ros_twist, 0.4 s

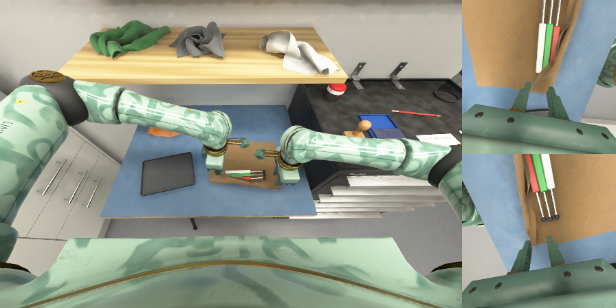R 345 -166 870, 0 1 -100, 100 0 0, 30. L 382 43 885, -1 0 -100, -100 10 1, 33. Base. Head 0 58. Camera 127 0 1382, 53 0 -85, 0 -100 0

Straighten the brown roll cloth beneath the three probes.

right_twist: {linear: {x: -0.011, y: -0.004, z: -0.040}, angular: {x: -0.01, y: 0.00, z: 0.00}}
right_gripper: {position: 0.027}
left_twist: {linear: {x: 0.021, y: 0.028, z: -0.032}, angular: {x: -0.01, y: -0.01, z: -0.32}}
left_gripper: {position: 0.033}
cmd_vel: {linear: {x: 0.000, y: 0.000}, angular: {z: 0.000}}
head: {pan: 0.00, tilt: 0.00}
